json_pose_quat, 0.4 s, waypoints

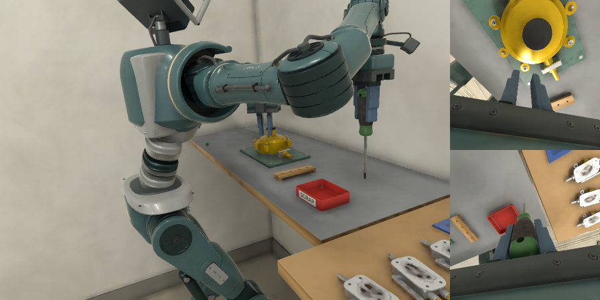R 318 -418 229, -2 -1 -100, -32 -95 2, 32. L 363 37 109, 0 -1 -100, 63 -78 1, 20. Base. Camera -234 -866 380, 41 87 -29, 88 -45 -11
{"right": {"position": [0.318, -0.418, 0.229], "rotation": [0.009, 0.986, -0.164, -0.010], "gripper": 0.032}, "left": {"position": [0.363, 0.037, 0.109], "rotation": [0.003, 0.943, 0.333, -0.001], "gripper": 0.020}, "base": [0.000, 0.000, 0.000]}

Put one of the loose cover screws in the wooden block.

{"right": {"position": [0.319, -0.417, 0.230], "rotation": [0.009, 0.987, -0.163, -0.010], "gripper": 0.000}, "left": {"position": [0.363, 0.038, 0.073], "rotation": [0.004, 0.943, 0.333, -0.005]}}
